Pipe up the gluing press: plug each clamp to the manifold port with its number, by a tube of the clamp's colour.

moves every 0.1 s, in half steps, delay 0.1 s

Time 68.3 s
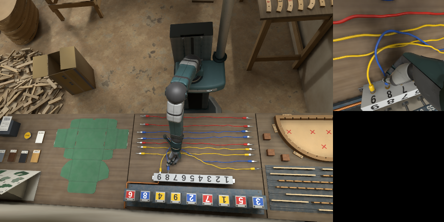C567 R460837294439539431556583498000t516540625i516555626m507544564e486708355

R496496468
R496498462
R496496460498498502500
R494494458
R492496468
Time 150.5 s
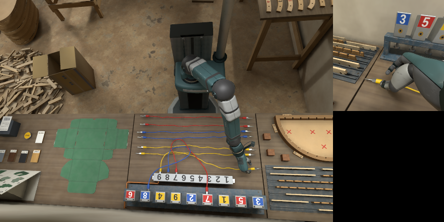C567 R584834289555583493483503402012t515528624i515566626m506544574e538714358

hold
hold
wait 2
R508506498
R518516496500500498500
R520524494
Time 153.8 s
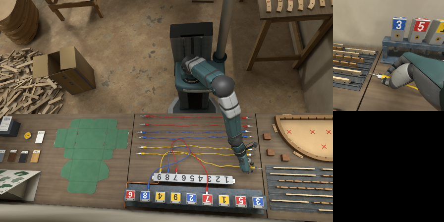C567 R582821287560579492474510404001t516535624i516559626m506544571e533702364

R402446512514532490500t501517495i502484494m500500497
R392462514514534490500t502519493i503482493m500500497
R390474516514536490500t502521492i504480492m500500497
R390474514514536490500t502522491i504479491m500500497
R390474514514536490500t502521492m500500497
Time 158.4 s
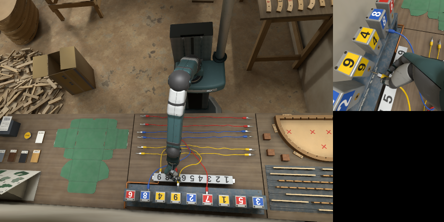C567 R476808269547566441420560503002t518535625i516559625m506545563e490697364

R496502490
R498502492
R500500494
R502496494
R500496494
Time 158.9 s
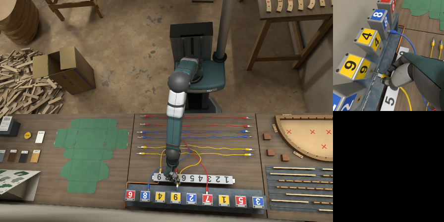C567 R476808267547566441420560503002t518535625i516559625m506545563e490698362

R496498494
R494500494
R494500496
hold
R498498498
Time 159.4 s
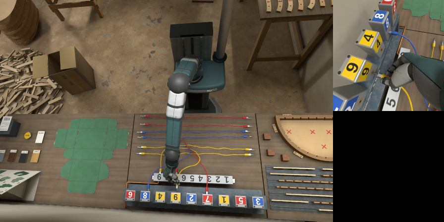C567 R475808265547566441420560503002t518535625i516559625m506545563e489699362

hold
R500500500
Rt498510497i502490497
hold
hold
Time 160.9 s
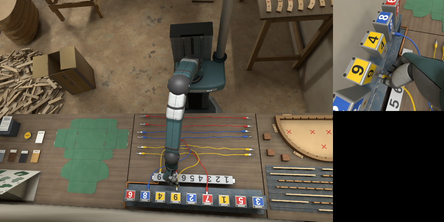C567 R475807262547566441420560503001t515536624i516559625m506545563e489700360

R500500496
R500500500i506472486
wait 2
R500500500t503521492i504478491
Rt501507498i501492498
Rt500499500i500501500
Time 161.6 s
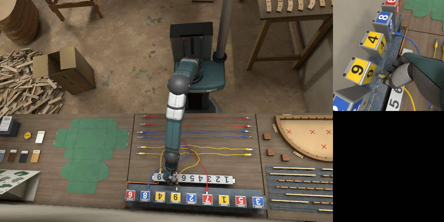C567 R475808262547566441420560503001t516536624i516559626m506545563e489700361

R502500500t500497500i499503500
R502500506496504498500t500495500i499505500
R502502512492508498500t500494499i499505499m500498503
R502504518488510496500t500496500i500503500m500499503
R504506522486512496500i500501500m500499507
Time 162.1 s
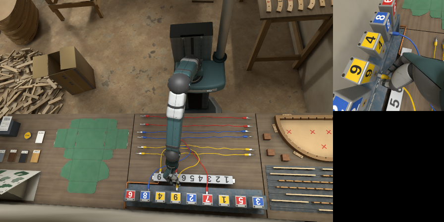C567 R475808264545562436421561503010t515530624i515565625m507544565e490699362

R504506520486512496500i500499500m500500504
R504504518488510496500
R502504514490508498500m500500502
R502502510492506498500
Rm500500502
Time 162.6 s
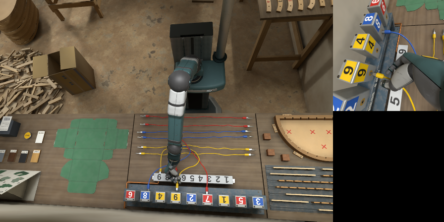C567 R476809268542553426423564503010t515529624i515565625m507543570e490697364

Rm500500502
Rm500500502
Rm500500502
Rm500500502
Rm499500502
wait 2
Rt500505500i500495500
R500502500
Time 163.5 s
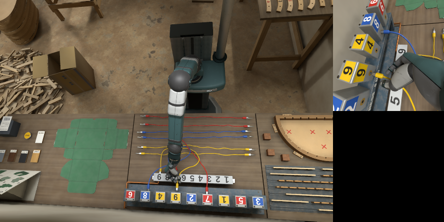C567 R476808268542553426424564503008t515530625i515564626m506543574e490697364

Rt500505500i501495500
Rt500505500i501494500
Rt500505500i501495500
Rt500505500i501494500
R500500498t500505500i501494500
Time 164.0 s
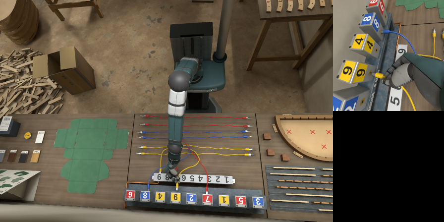C567 R476809268542553426424564503000t515537625i516556626m506543574e490697363

R500500496t500506499i501494499
R500498490t500508499i501493498
R502498482t500508498
R502496474500498500500t501517494i502483494m501500498
R502496468t504525489i505473488m501500497
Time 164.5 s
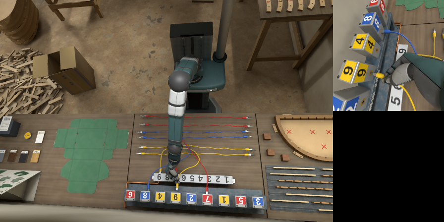C567 R476809267542554427424565503000t514539625i516556627m506543574e490697363

R500496464t505528487i506470486
R498496460i506470486m500500497
R502498460t504528487m500500497
R506496472m500500497
R504496470t504529487m500500497
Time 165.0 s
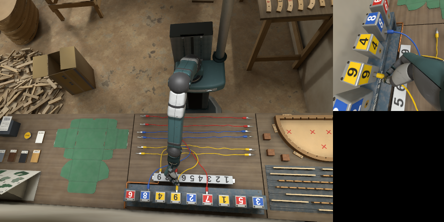C567 R476808264542554427424565504000t514539625i516554626m507543569e490699361

R504498470m500500497
Rm500500497
R504498472m500500497
R504500480
R502500488m500501498
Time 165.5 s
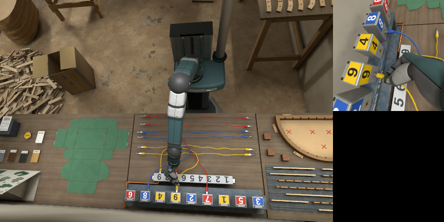C567 R475808264542554427424565504000t514539625i516554626m507543564e490699361

R502502494
R502502496m500501499
R502502496498500500500m500501499
hold
hold
Rt503526489i505474488m500500501
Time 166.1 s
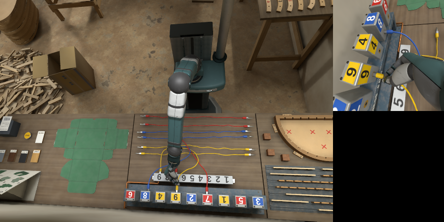C567 R475809265542553427424565503000t514539625i516554626m507545563e490698362

Rt502512495i502488495m500499505
Rt501495499i500505499m500498510
Rt501489499i499511499m500500508
Rt501488500i499512499m500500503
Ri499512499m500500502
Rt500497500i500504500
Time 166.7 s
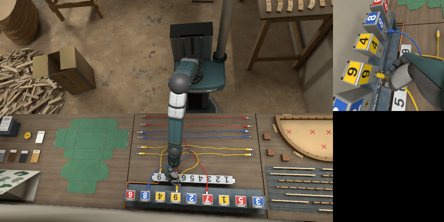C567 R476809264542553426424564503012t515528624i515566625m507544572e490699362

Ri500500501
Ri500498501m500500502
hold
R492488506500502500500
R480470512500504500500
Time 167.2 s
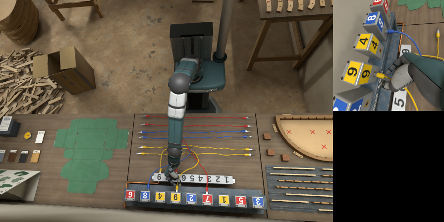C567 R475808264542553426424564503012t515527624i515566626m507544574e490698362

R480450530
R492436552500500502500
R522442570498492506500
R556466576498480512500
R582488574500470514500
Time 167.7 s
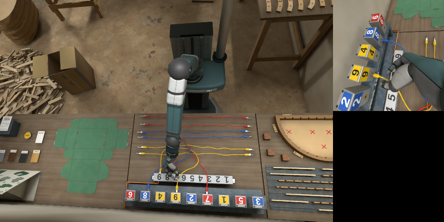C567 R477796278543554427421561499012t515527624i515566626m507544574e493686376

R592500568500466516500
R594504566498464516500
R594506562498462516500
R592508554498462516500
R592510546496462516500
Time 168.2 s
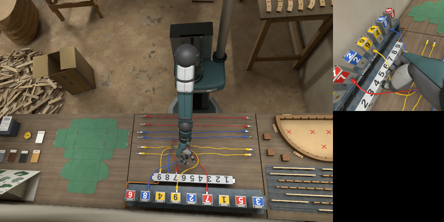C567 R500797295555560442417549472012t515527624i515566626m507544574e500680385

R588512538496462514500
R588512532496462514500
R586514526496464514500
R584516520496464514500
R584518516494462516500
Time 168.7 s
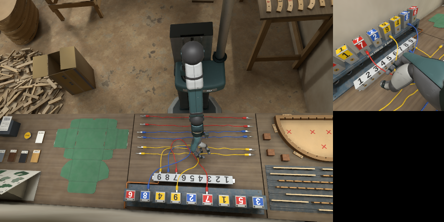C567 R522800304563566459425536445012t515527624i515566626m507544574e507680385

R584518512494462516500
R584520508492464514500
R584522504492464514500
R584524500492464514500
R586524500492464516500
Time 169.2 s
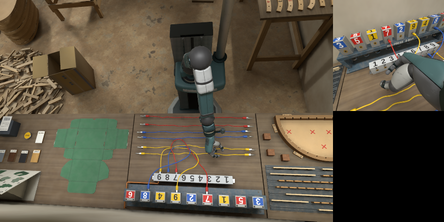C567 R542806306563573475443522421012t515527624i515566626m507544574e514683380

R586526500490464514500
R588530500490464514500
R588540502490464514500
R590554506490464514500
R584564508490468512500
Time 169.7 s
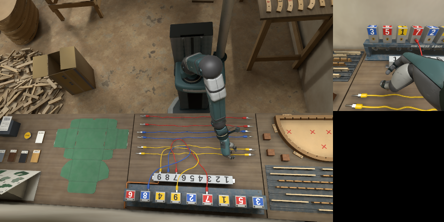C567 R564816307559580489469509405012t515527624i515566626m507544574e526692372

R572568510492474508500
R556566512494482504500
R540560512496488502500
R528548510498492502500
R520536508498494502500
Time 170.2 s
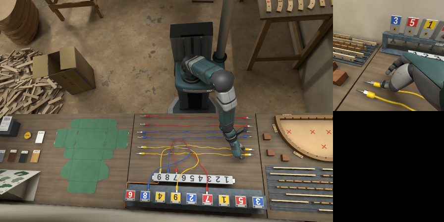C567 R577832309556583494485503401012t515527624i515566626m507544574e537705364

R512522504498496500500
hold
hold
hold
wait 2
R510508500
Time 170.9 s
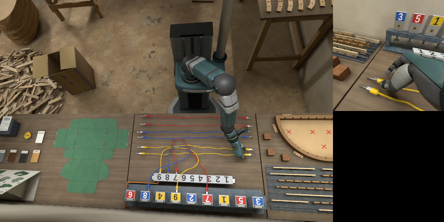C567 R578835310556583494486502401012t515527624i515566626m507544574e538708362

R518518498500498498500
R520526496
R516528496
R508528498
R504526500500500500500
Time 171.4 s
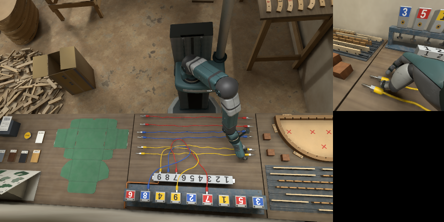C567 R582841309557582495488503401012t515527624i515566626m507544574e542714360

R502520500
R500516500
hold
R500512502i499501500
Rt499501500
hold
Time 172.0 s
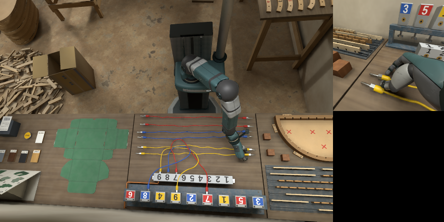C567 R583843309557582494488502401012t516527624i516564625m507544574e542716359

R500514502t500504499i500496499m500500499
R500520502t500511497i501489497m500500497
R500526502t501519494i502482494
R500526506t501517495i502482494m500500497
Rm500500497
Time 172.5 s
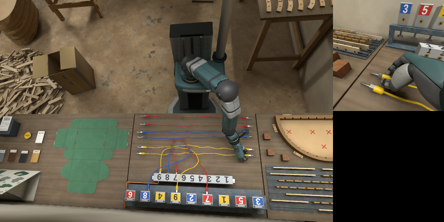C567 R583843308558581493488501401001t517535622i517560623m507544572e542717358

Rm500500497
Rt500513496m500500497
Ri502485495m500500497
R500522508
R496506508508504500500i502484495m500500497
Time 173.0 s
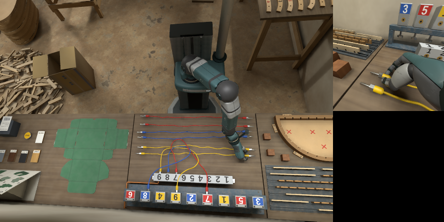C567 R582843308558581493488501401001t518536622i517560624m507544567e542717358

R492486506512508498500
R482458502514514494500t499513495i501483494m500500497
R472434498514520490500t500512496i501487496m500501498
R462434498518526488500t500507498i500493498
R458448496520528486500t501505499i501495499m500501499
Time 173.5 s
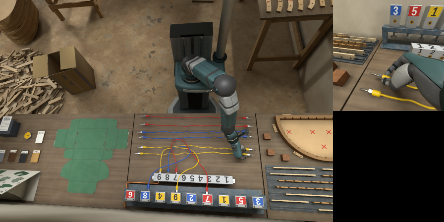C567 R577833309562578494474513404001t516536623i516559624m507545563e537706363

R452462494518532486500
R448472496518532486500t501507498i501493498
R446482498518532486500
R448486496518532488500
R448488496516532488500
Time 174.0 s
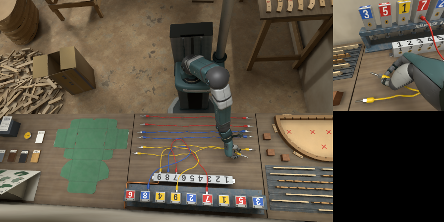C567 R565826308569571488452533419001t517535623i516559625m507545563e529698366

R448486496516532486500
R444488498516534486500
R444490496514534488500
R442492496514534488500
R440494496514534488500
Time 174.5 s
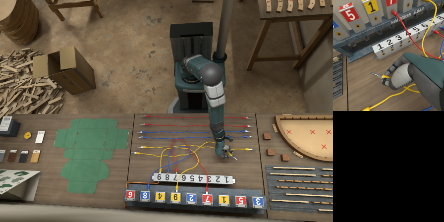C567 R552822306571566476435549441001t517535623i516559625m507545563e522694368

R438496496512534488500
R434498496512534490500
R430502496512536490500
R426506496510536490500
R422512494508536490500t500508498i501492498
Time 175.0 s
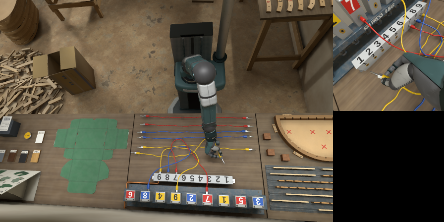C567 R535822305568562460427561469001t517535623i516559625m507545563e515692368

R418514494508536490500
R416518492508536490500t500507498i501493498
R416522490508536492500t500508498i501491497
R426530484506532492500t501511497i502489496
R438538478504526494500t501513496i502487495
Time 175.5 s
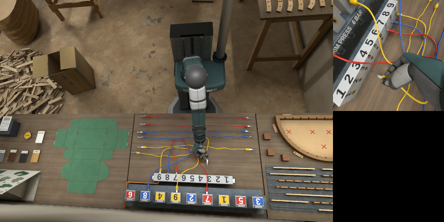C567 R515827302558560444427568497001t517536624i516558625m507545563e506695364

R458542472502516496500t501515494i503485494
R476542472502508498500t500517494i503482493
R488534476t500515495i503484494
R494522484t499508498i501490497
R496510492t499507498i501492498
